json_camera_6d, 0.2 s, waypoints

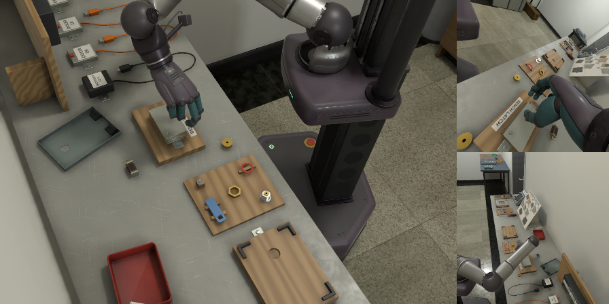R -102 -89 1215, -5 60 80, 71 59 -39, 32, tips 15 25 124, 24 72 125, 6 72 125, -10 40 66, -21 39 60. Base. Camera 1013, 6 -59 -80
{"arm": {"position": [-0.102, -0.089, 1.215], "rotation": [0.701, -0.547, 0.457, 0.711, 0.585, -0.389], "gripper": 0.032, "thumb": [0.015, 0.025, 0.124], "index": [0.024, 0.072, 0.125], "middle": [0.006, 0.072, 0.125], "ring": [-0.010, 0.040, 0.066], "little": [-0.021, 0.039, 0.060]}, "base": [0.000, 0.000, 0.000]}

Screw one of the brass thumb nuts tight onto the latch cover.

{"arm": {"position": [-0.052, -0.080, 1.212], "rotation": [0.226, -0.778, 0.587, 0.972, 0.215, -0.091], "gripper": 0.031, "thumb": [0.015, 0.023, 0.124], "index": [0.024, 0.071, 0.126], "middle": [0.006, 0.072, 0.125], "ring": [-0.011, 0.040, 0.066], "little": [-0.021, 0.038, 0.060]}, "base": [0.000, -0.001, 0.000]}
